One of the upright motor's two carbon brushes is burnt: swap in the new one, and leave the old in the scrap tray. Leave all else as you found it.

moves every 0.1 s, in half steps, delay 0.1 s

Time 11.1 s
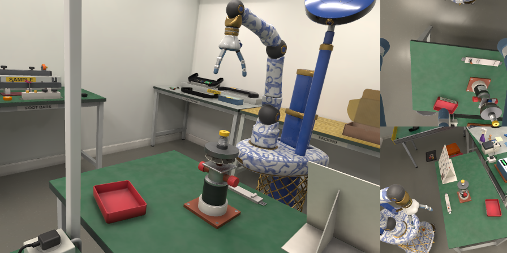C516 R538517543500600500538500408142t500418647i571541647m429541647e601485585

hold
B502503502
B508509509
B515518518
B523527527
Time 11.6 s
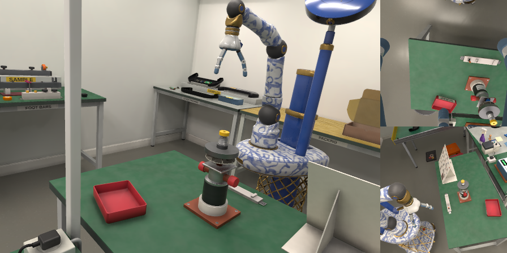C516 R538517539500600500540500408142t500418647i571541647m429541647e601485582

B529536534
B534543541
B537547545
B540551549
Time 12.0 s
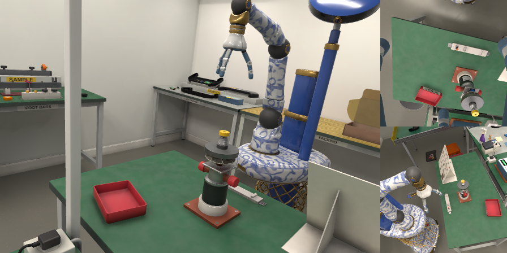C516 R539517510500600500549500413142t500418647i571541647m429541647e598485562

B541553550
B541552550
B540550548
B537546544
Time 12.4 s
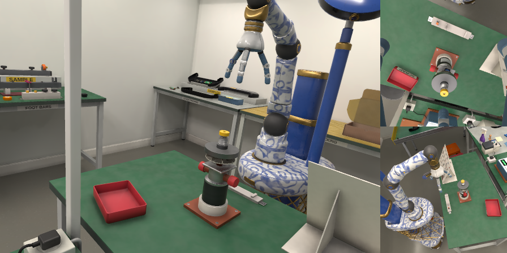C516 R547517471500600500562500421142t500418647i571541647m429541647e597485532

B532539537
B525532531
B519524523
B512515515
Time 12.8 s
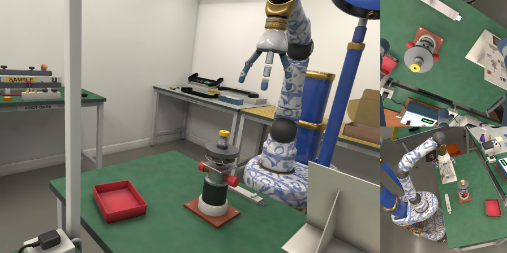C516 R555517443500600500570500428142t500418647i571541647m429541647e599485507

hold
hold
hold
hold
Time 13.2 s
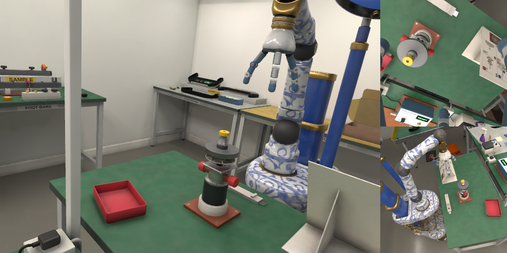C516 R557517440500600500571500429142t500418647i571541647m429541647e600485502

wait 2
R500498500
R500490500e500490500
R500474500e500474500
R500458500e500462498
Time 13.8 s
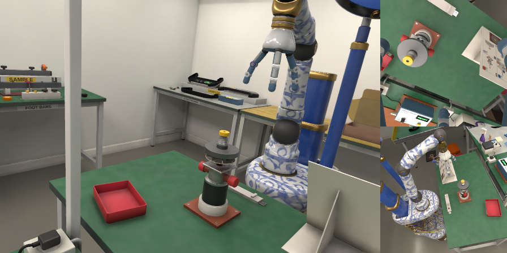C516 R557516439500600500571500429142t500418647i571541647m429541647e600485502

R500448500e497458497
R500450500e499456496
R500454500e500458498
R500458500e500458500
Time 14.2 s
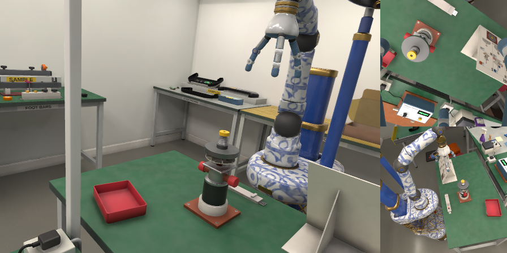C516 R557506439500600500571500429142t500418647i571541647m429541647e600476501

R498460500e500458502
R500466500e501458504
R500476500e503462505
hold
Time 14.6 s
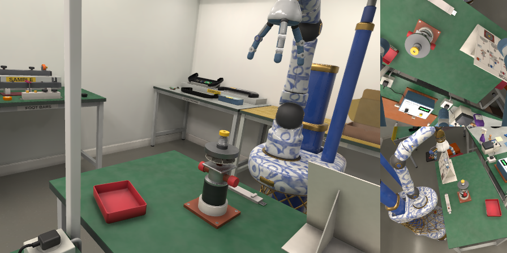C516 R557498439500600500571500429142t500418647i571541647m429541647e600467502

hold
hold
hold
hold
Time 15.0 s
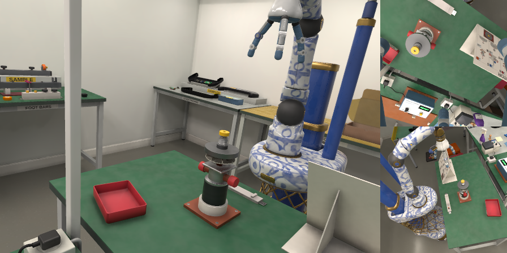C516 R557497439500600500571500429142t500418647i571541647m429541647e600465502

E495500
E476500
E445501
E411501
E382502
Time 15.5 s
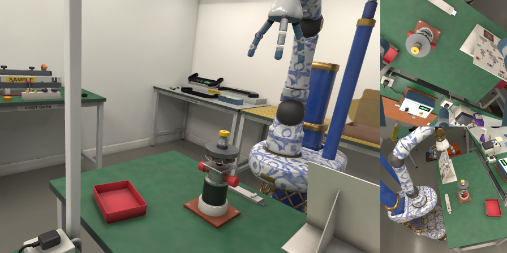C516 R557497439500600500571500429142t500418647i571541647m429541647e600465502

E366502
E364502
E376502
E403501
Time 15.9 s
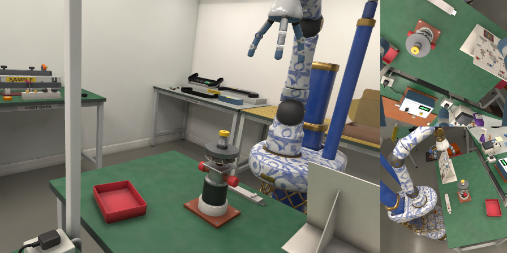C516 R557497439500600500571500429142t500418647i571541647m429541647e600465502

E439501
hold
hold
hold
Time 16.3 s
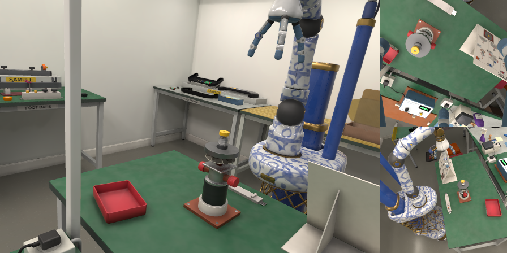C516 R557497439500600500571500429142t500418647i571541647m429541647e600465502

hold
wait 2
R488508514498504499500t500502500i498499500m502499500
R471520529497508497500t500508500i493496500m507496500
R452532547494514493500t500512500i490494500m510494500
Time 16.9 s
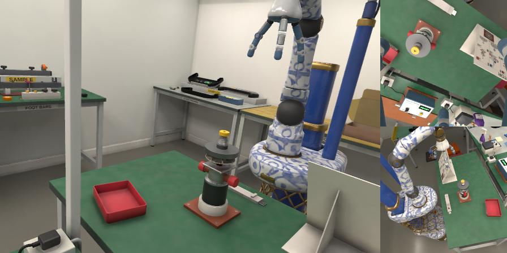C516 R556498440500600500570500429142t500419647i570541647m430541647e600465503

R439542559494518493500t500511500i491495500m509495500
R434546564492520492500t500508500i491495500m509495500
R431548567493522491500t500506500i491495500m509495500
R430550568495522491500t500505500i491495500m509495500
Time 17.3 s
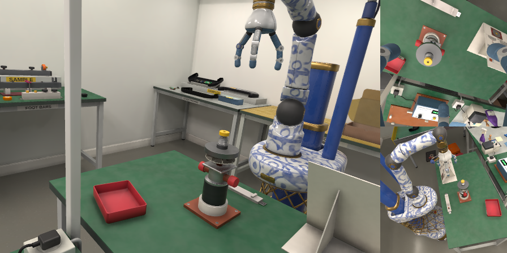C516 R545506452505600495561493421119t500433647i558534647m442534647e601464508

R429550566495520491500t500505500i491495500m509495500
R431548567495520491500t500507500i491495500m509495500
R431548567495520491500t500508500i491495500m509495500
R431548567495522491500t500508500i490494500m510494500
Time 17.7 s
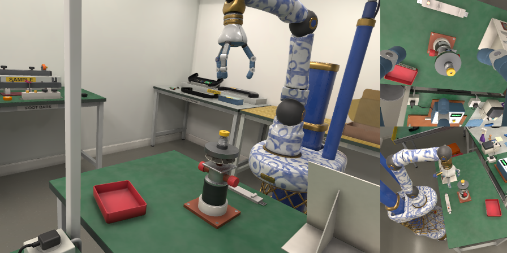C516 R530516466511599489547485413097t500440647i547527647m453527647e597465507

R431548567496520490500t500508500i490494500m510494500
R432546565498520490500t500508500i490494500m510494500
R436544560498520490500t500508500i489494500m511494500
R450536548497516492500t500510500i495497500m505497500
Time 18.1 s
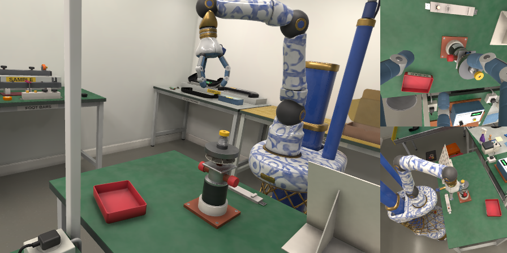C516 R515527480517597483532478408072t500450647i536521647m464521647e586467502

R465524533498510495500t500512499i495497499m505497499
R482512516t500512499
Rt500507498i488493496m512493496
Rt500501500i499500500m501500500
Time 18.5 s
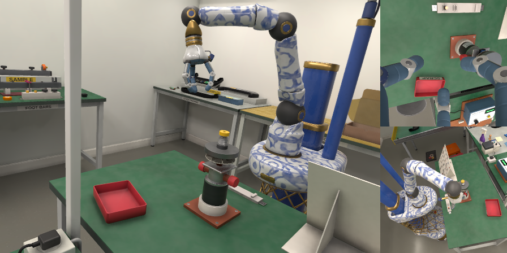C516 R507533488520596480523475406052t500464646i528516646m472516646e577471499

Rt500502500i498499500m502499500
Rt500501501i505503502m495503502
R499502497501502498500
R497512492502510494500
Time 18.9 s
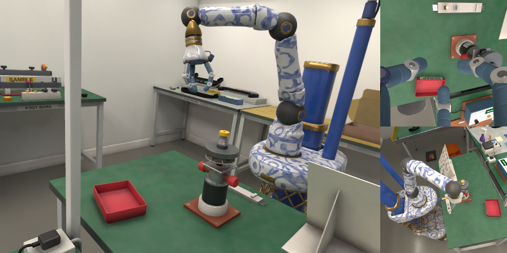C516 R507533488520596480524476406044t500467646i525515646m475515646e577470499

R492526482505518489500
R490540472506528481500e463518489
R488554462509538473500e448526489
R487568458512546466500e436536486
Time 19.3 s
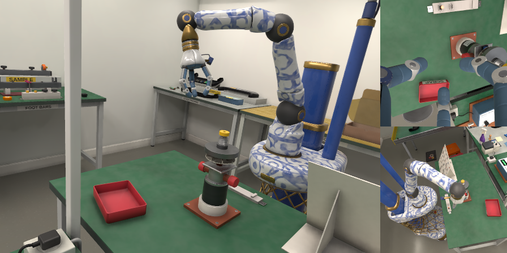C516 R506538484525595480510477403048t500468647i528516647m472516647e572473497

R490582452515552459500e426548486
R490592450517560453500e419558492
R494598452520564448500e416566499
R500602452523566440500e414576509
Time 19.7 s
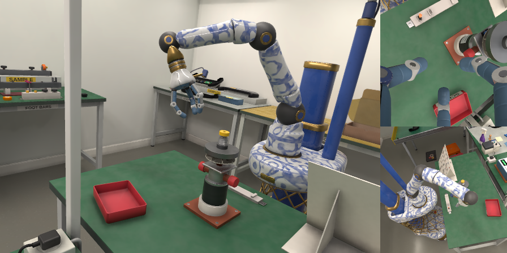C516 R505554475544587477468491406048t500468647i528516647m472516647e557483494

R505600452523568434500e414584520
R508594456525568430500e419590529
R510584461526564426500e428596537
R508572464525558424500e436600545
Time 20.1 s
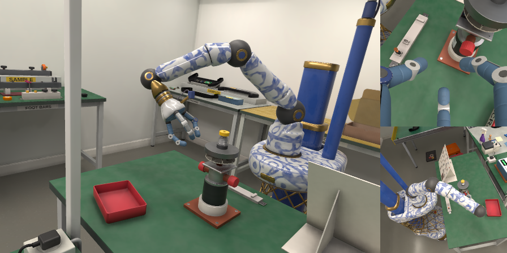C516 R506575464566565463432531433048t500468647i528516647m472516647e539500498

R506554470523552425500e447594549
R504542476522544427500e459590552
R499530482518536432500e470584550
R494522489514530436500e477580545
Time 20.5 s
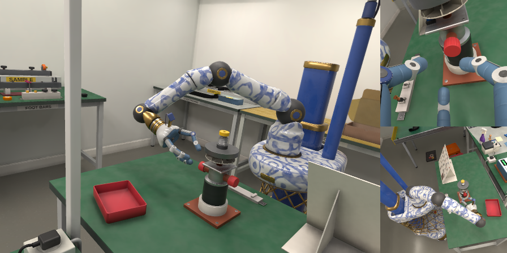C516 R508586457576533444444576468048t500468647i528516647m472516647e527521507

R492512494510524444500e486566540
R493508497508518456500e490552535
R494504500505514467500e494536530
R496502500502508479500
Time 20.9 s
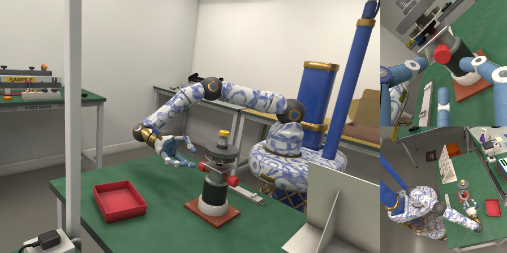C516 R506589455573506432476595483048t500468647i528516647m472516647e523535515

R497502501502504490500
hold
R500500500500500500500
hold
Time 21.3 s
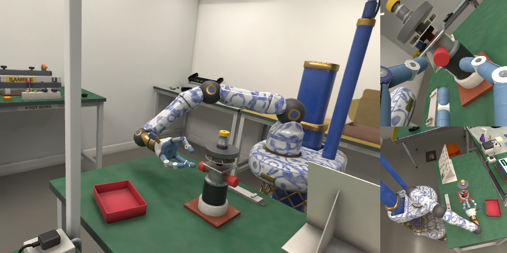C516 R506589455571500430485598485048t500468647i528516647m472516647e523538517

Ri499499500m501499500
R511498494t500501500
R525498482t500509498i488493496m512493496
R536498472t500503500i497498500m503498500
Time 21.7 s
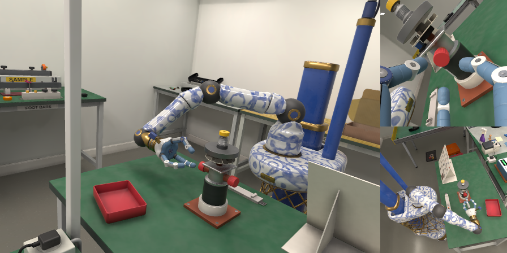C516 R506589454571500430485598485047t500468647i527516647m473516647e523538517

R542498466t500506498i492495497m508495497
R540498467t500499501i503502502m497502502
R534500471i503502501m497502501
R521500481
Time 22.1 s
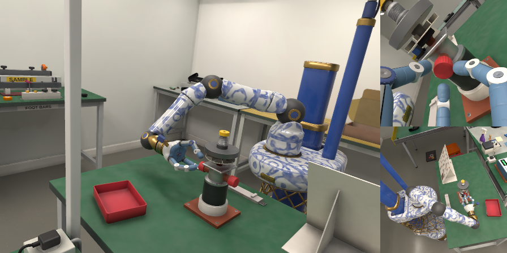C516 R515589447571500430485598485032t500474645i520511645m480511645e524532516

hold
hold
hold
hold
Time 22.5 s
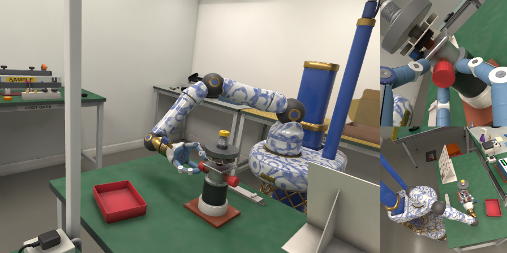C516 R517589445571500430485598485040t500472647i524514646m476514646e524531515

Rt500503500i498499500m502499500
R500500500497500501500t500505500i496498500m504498500
R500500500497500503500t500505500i496498500m504498500
Rt500505500i496498500m504498500
R500498500497500501500t500505500i496498500m504498500
R500498500497500503500t500505500i496498500m504498500
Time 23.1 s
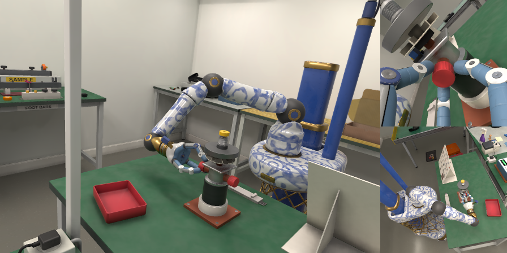C516 R517589445571500430483597483030t500478647i520512646m480512646e524531515

R500500500t500499500i496497500m504497500
R500500500497500503500t500505497i494496497m506496497
R500500500493500506500t500515493i484490491m517490491
R500500500488500512500t500523488i475485482m526486482
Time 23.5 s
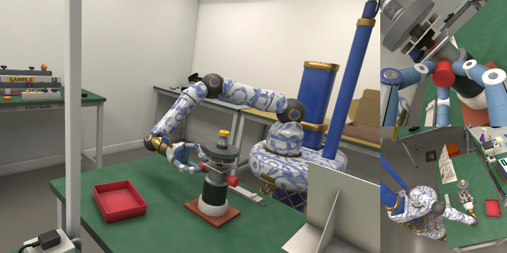C516 R517589445571500430482596481025t500479647i518511647m482510647e524531516

R500500500484500517500t500523487i473484481m528485481
R500500500482500518500i475483482
R499500502475500524500t500522488
R499500502468500530500m529487481
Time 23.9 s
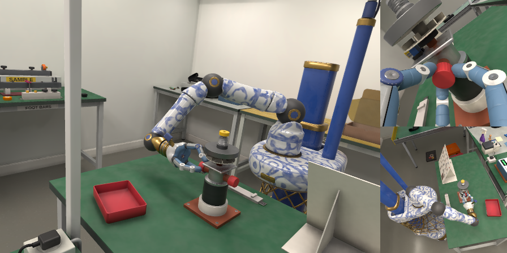C516 R517589445571500430472591471022t500481646i515512645m482508646e524531517

R499502502461500536500
R499502502456500544500
R499500502445500555500i476481482m529487481
R499500502437500563500
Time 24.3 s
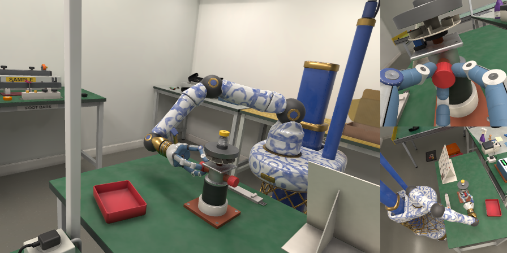C516 R517589445571500430450570449022t500481646i516511646m483509646e524533520

R499500502442500556500e500520530
R499500502454500544500
R499500502472500525500i474483482m526485482
hold
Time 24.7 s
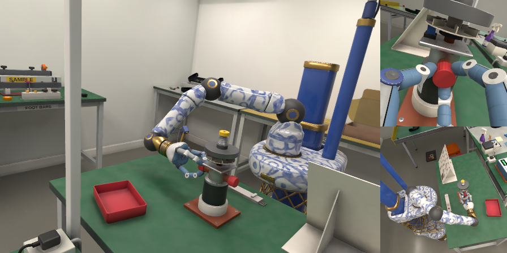C516 R517589445571500430431521430022t500481646i517510646m484511646e524536525

hold
hold
Rt500511495i486491493m514492493
Rt500501500i499500500m501500500
Rt500499500i501500500m499500500
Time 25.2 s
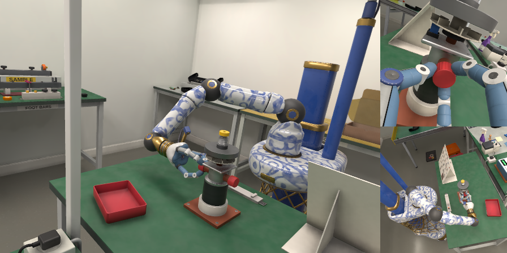C516 R517589445571500430431515430023t500481646i518510646m484511646e524537526

Rt500499500i501500500m499500500
Rt500498499i501500499m499500499
Rt500498499i502501499m498501499
Rt500493500i506503500m493503500
Rt500493501
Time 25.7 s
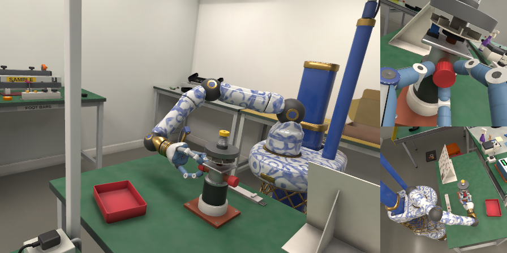C516 R517589445571500430431515430030t500477646i520512646m481512646e524537526

hold
hold
R500500500t500499500i501501500
R501502503
R501506507
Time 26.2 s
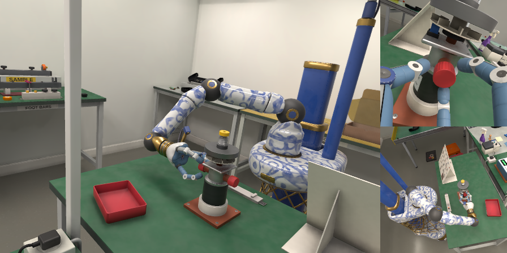C516 R517589445571500430431515430042t500471647i525514646m475515646e524537526

R502508512
R505508515
R510504517
R515502517
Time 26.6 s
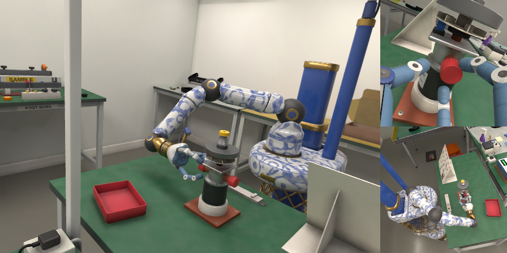C516 R518590448571500430430515430044t500471646i528517647m475515646e524537527

R518504520i496497499
R518510520i494496499
R515520517i492496498
R509528510i490497498
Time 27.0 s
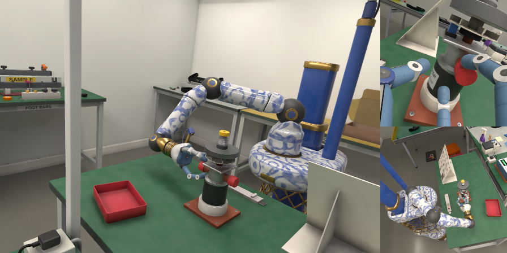C516 R521592452571500430430515430046t500471646i531515648m475515646e525536530

R501532503i490499498
R492530492i492500499
R485524483i495503500
R481512477i498506501
